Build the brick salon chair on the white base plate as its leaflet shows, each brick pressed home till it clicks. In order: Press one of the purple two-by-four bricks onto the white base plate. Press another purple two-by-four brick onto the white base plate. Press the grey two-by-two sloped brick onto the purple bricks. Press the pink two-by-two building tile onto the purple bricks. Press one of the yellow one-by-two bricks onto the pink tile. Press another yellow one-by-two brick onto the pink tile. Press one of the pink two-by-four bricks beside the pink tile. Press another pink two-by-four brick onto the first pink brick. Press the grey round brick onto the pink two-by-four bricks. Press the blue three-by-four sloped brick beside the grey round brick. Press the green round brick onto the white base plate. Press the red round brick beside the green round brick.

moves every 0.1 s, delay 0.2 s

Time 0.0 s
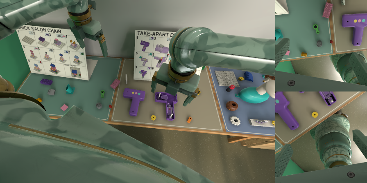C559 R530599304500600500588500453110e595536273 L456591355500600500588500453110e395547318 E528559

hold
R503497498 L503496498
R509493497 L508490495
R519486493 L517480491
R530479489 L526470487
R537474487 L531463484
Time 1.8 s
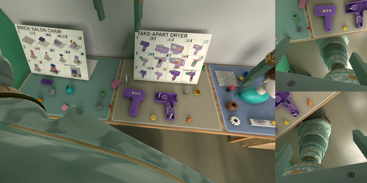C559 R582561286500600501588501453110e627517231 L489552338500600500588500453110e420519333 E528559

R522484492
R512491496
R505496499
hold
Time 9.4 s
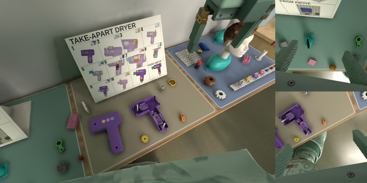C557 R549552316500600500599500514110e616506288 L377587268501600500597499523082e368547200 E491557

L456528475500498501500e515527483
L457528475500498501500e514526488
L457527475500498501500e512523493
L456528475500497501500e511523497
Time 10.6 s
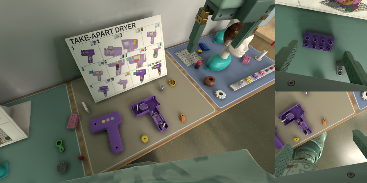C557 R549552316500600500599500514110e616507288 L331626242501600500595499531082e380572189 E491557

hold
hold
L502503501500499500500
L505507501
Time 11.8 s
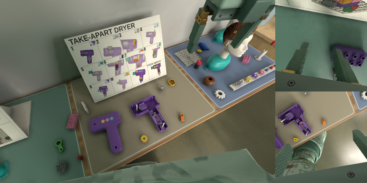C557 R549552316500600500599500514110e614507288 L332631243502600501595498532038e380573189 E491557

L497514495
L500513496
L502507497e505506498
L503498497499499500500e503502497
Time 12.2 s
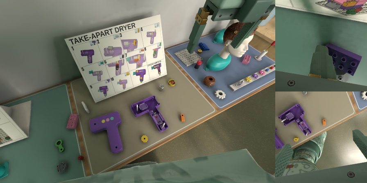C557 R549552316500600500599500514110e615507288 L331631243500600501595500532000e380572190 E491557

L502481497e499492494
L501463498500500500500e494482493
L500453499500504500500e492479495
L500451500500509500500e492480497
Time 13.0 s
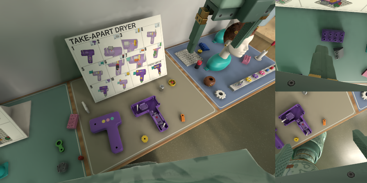C557 R549552316500600500599500514110e616506288 L332605242500600500598500519000e378563186 E491557

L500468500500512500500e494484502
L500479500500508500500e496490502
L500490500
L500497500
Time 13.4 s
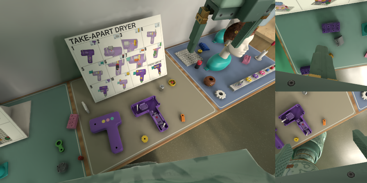C557 R549552316500600500599500514110e616506288 L332590242499600500600501499000e375555186 E491557

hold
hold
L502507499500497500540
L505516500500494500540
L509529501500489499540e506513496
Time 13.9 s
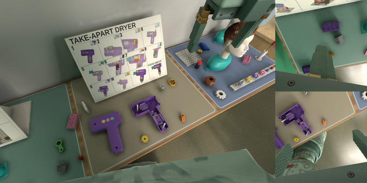C557 R549551316500600500599500514110e616506288 L332588242499600500600501497000e375554186 E491557

L512540502500485499540e509519495
L514547502500482500526e511522495
L514549502500482500500e512523496
L512549501500486500500e512524498
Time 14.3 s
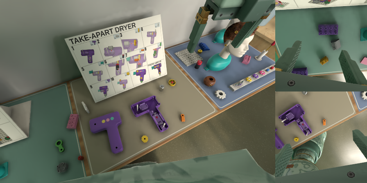C557 R549552316500600500599500514110e616506288 L336600242500600500599500513080e377559185 E491557

L508547501500491500500e511523500
L504537500501495500500e508518502
L502523500e506512502
L501510500
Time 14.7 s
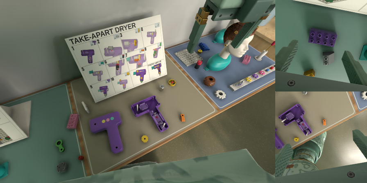C557 R549552316500600500599500515110e616506288 L340621243500600499594500533081e382569184 E491557

L500503500
hold
hold
hold
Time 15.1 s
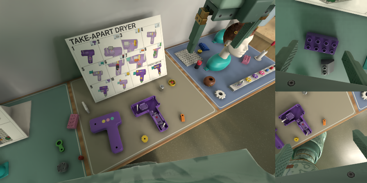C557 R549552316500600500599500514110e616507288 L341628243500600500594499535081e383572185 E491557

hold
L500499499
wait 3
L501507500
L501514501499500500500
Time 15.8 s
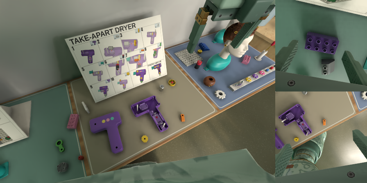C557 R549552316500600500599500514110e616507288 L341627243500600500594500535081e383572185 E491557

L500517501e503509504
L500515500
L501509500
hold
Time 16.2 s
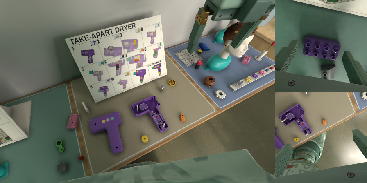C557 R549552316500600500599500514110e616506288 L341633243501600499594500535081e384574186 E491557

L500500499
L500500499500500501460
L500500500500500501460
L500499500500500500460
L500499500500500500490
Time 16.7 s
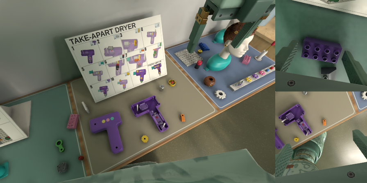C557 R549552316500600500599500514110e616506288 L341635243500600499594500535070e385575186 E491557

L500498499500500500490
L500492499500500500490
L500483500e497493497
L500470500e495488496
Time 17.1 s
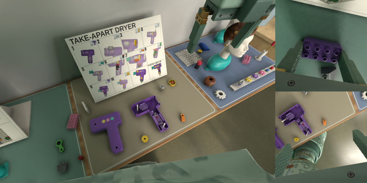C557 R549552316500600500599500514110e616507288 L341634243500600499594500535062e385575186 E491557

L500461500e492481495
L500465500e492482497
L500477500
L499488500
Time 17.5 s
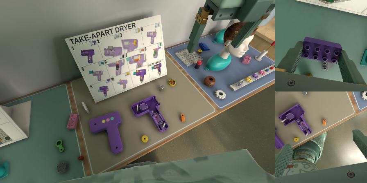C557 R549552316500600500599500514110e616506288 L341621243499600500594501535062e382570184 E491557

hold
hold
hold
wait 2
B501496500
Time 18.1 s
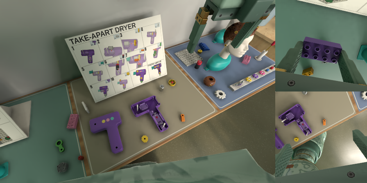C557 R549552316500600500599500514110e616507288 L341617243500600499594500535062e381566183 E491557

B504488500
B507478500
L503498501 B509470499
B511462499
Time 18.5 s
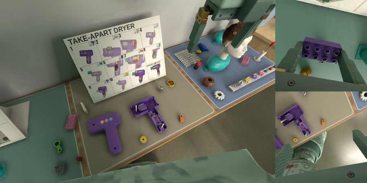C557 R550551316500600500599500514110e615507288 L341617244500600499594500535062e381566183 E491557

B513455499
B515449500
B517443499
B519439499
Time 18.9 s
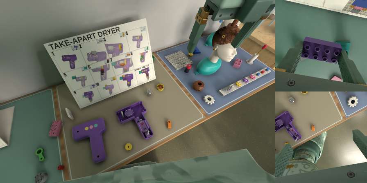C557 R550552316500600500599500514110e614506287 L341617243500600499594500535062e379566182 E491557

B520435499
B520433499
B520432499
B521433499
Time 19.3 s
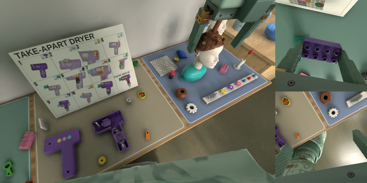C557 R549552316500600500599500514110e612506286 L341617243500600499594500535062e378566182 E491557

B520434499
B519437499
B518440499
B517445499
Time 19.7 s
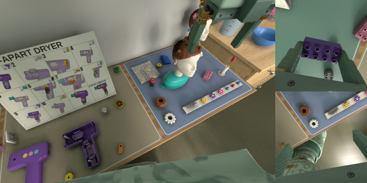C557 R549552316500600500599500514110e612506286 L341617243500600499594501535062e378566181 E491557

B515451500
B513458500
B510465500
B508473499
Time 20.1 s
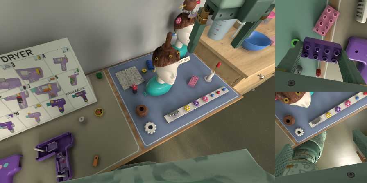C557 R549552316500600500599500515110e613506287 L341616243500600499594501535062e378566182 E491557

B506482499
B503491500
hold
hold
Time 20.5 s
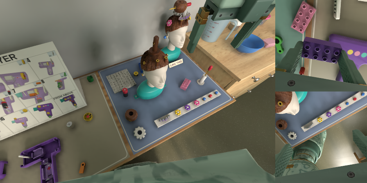C557 R549552316500600500599500515110e615506287 L341616243499600499594501535062e380566183 E491557

hold
hold
hold
hold
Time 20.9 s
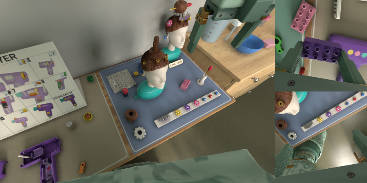C557 R549552316500600500599500514110e616506288 L341617243500600499594500535062e381566183 E491557

L501499500
L506497504500503500500
L513494510500507500500
L523490519500512500500e495494503
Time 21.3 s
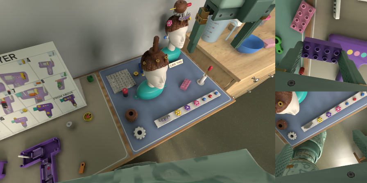C557 R549552316500600500599500514110e616506288 L341616244500600499594500534062e381566183 E491557

L533485526500516500500e492492507
L538483530500518499500e489489511
L539482531500519499500e487487514
L539483531501519499500e486486518
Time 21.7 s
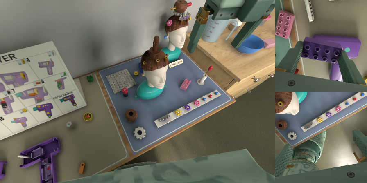C557 R549551316500600500599500514110e616506288 L353611252499600499599501516062e379564184 E491557

L539483532501519499500
L539482532500520499500e481472526
L539482532500520500500e480464531
L540482532501519500500
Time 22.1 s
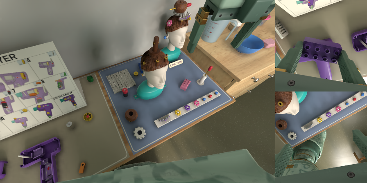C557 R549552316500600500599500514110e616507288 L369605266499600499599501487062e373557192 E491557

L540483532501519499500
L539482532500519499500
L540482532500520499500
L540482533501520499500
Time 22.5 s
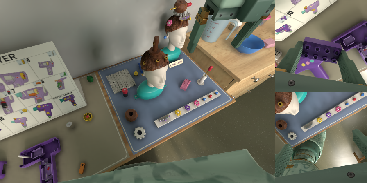C557 R549552316500600500599500514110e616506288 L386597279499600499592501460062e366543207 E491557

L540482533501519499500
L539482532501519499500
L539481532501520500500
L540481533501520500500
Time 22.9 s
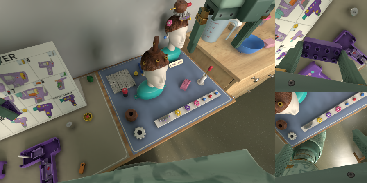C557 R549552316500600500599500514110e616506288 L403590292499600499576500435062e364531228 E491557

L540482533500519499500
L540482533500519499500
L540482532501519499500
L540482532501520499500
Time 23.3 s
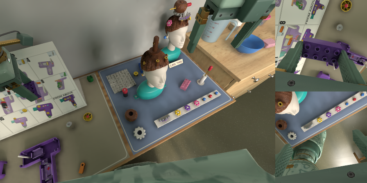C557 R549552316500600500599500514110e616506288 L420583305499600499555500416062e371520250 E491557

L540482532501520500500
L540482532501519500500
L539482532501519499500
L539482532501519499500
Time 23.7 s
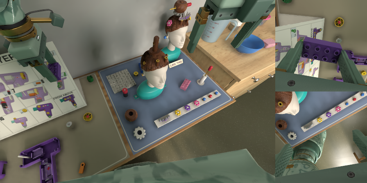C557 R549552316500600500599500514110e616506288 L437576319499600499528500404062e383514268 E491557

L538484531501519500500
L537487530501519500500
L535491528501520500500
L531498525501520500500
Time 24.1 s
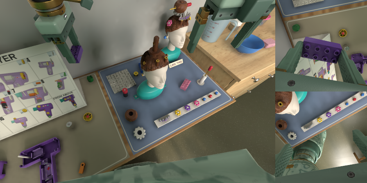C557 R549552316500600500599500514110e616506288 L453569332499600499500499400062e398512282 E491557

L527503523501519499500
L523509520501519499500
L520514518501519500500
L518521515501519500500
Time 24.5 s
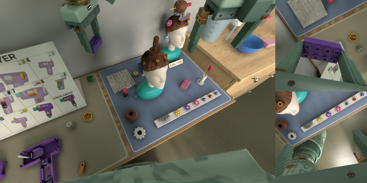C557 R549552316500600500599500514110e616506288 L467569342500600499472499404062e413515291 E491557

L515527513501520500500e517519509
L511533510501520500500e512523507
L507538507501519500500
L504544504500519500500
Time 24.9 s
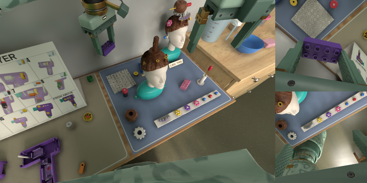C557 R549552316500600500599500514110e616507288 L474579348500600500445500416062e422523296 E491557

L501548502500519500500
L500551501501519500500
L499553500501519500500
L499553500500517500500
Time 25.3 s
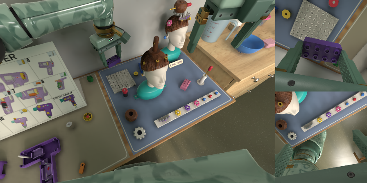C557 R549552316500600500599500514110e616506288 L476598350500600499424500435062e425537298 E491557

L500549500500513500500
L500537499501507500500
L499524499
L499512500
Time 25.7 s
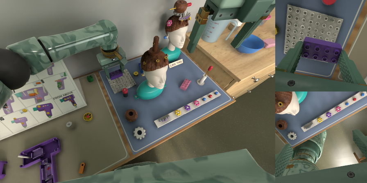C557 R549552316500600500599500514110e616506288 L476620350500600499411500454062e427552297 E491557

hold
hold
hold
L505502498
L510507498501501500500
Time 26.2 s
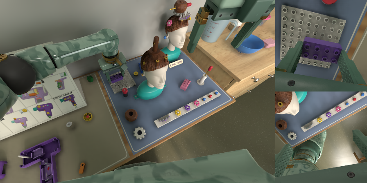C557 R549552316500600500599500514110e616506288 L476625350500600500411500454062e428556296 E491557

L508514499
L502517499
L500511499
hold
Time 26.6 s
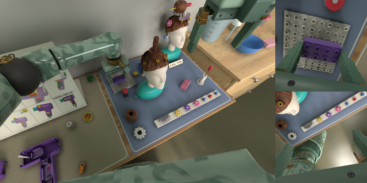C557 R549552316500600500599500514110e616506288 L478628349500600501411500455062e430558296 E491557

L500499500
hold
hold
L500501500
L500502500
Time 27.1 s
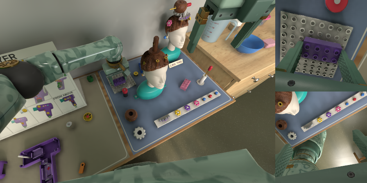C557 R549552316500600500599500514110e616506288 L478631349500600501411501455062e431559296 E491557

L500503499
L499504499
L499507500e503500500
L500510500e505502500
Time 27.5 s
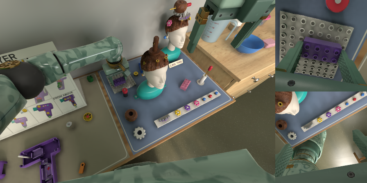C557 R549552316500600500599500514110e616506288 L478632349500600501411501455062e432560296 E491557

L500513500
L500516499
L500514499499500500500
L500513499
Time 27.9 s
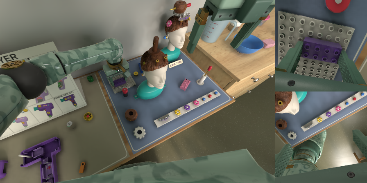C557 R549552316500600500599500515110e616507289 L478634350500600501411501455063e433560297 E491557

L500507499
L500501499
L500500499
hold
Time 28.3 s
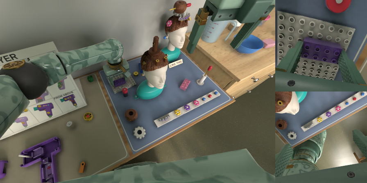C557 R549552316500600500599500515110e616507289 L478634350500600501411500455062e433560296 E491557

L500499499
hold
hold
L500492500
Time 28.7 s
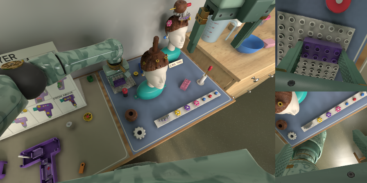C557 R549552316500600500599500514110e616507288 L478634349500600501411500455062e432560296 E491557

L500482500
L500472500
L500467499
L500463499
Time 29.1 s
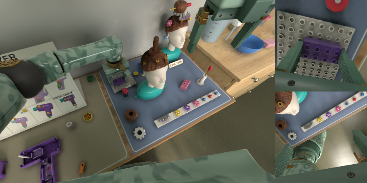C557 R549552316500600500599500514110e616507288 L478630350500600500411500455062e431558296 E491557

L500464496
L498469485
L495476472e473481497
L492487459e467485493
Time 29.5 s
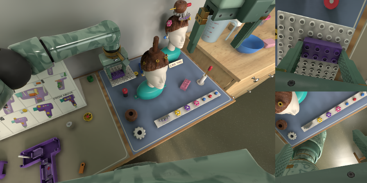C557 R549552316500600500599500514110e616507288 L478616349500600501411500455062e427551297 E491557

L491496449
L491499445
L491500444
L491501444
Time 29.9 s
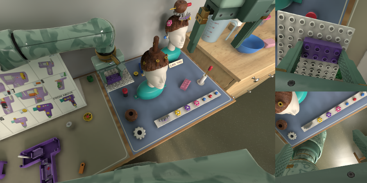C557 R549552316500600500599500514110e616506288 L475609333500600501411501455062e414544294 E491557

L490501443
L490500443
L490501444
L491503445
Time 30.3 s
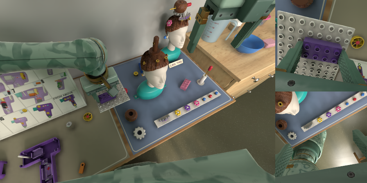C557 R549552316500600500599500514110e616506288 L471609310500600501411501455062e402542289 E491557

L491508448
L494524462
L497540478
L499540491
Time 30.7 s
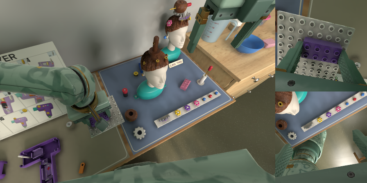C557 R549552316500600500599500514110e616506288 L467610287500600501411500455062e395542284 E491557

L499531497
L499524499
L500520499
L500518500
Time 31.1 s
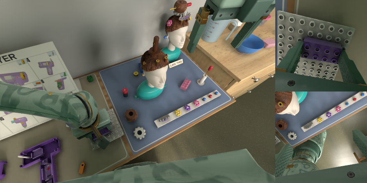C557 R549552316500600500599500514110e616506288 L466626281500600500411500455062e395554282 E491557

L500515500
L500508499
L500503499
hold
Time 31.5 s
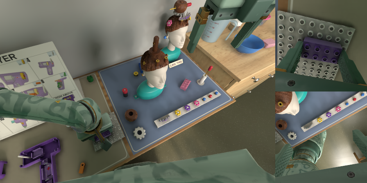C557 R549552316500600500599500514110e616506288 L466634281500600500411500455063e396560280 E491557

hold
L500501499500500500510
L500499499500500500509
L500491500
L500482500
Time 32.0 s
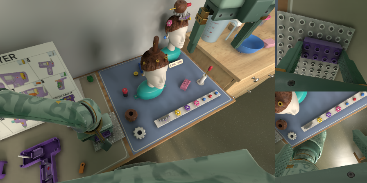C557 R549552316500600500599500514110e616507288 L466634281500600500411500455072e396560280 E491557

L500471500
L500464499
L501468500
L501478500500500500510
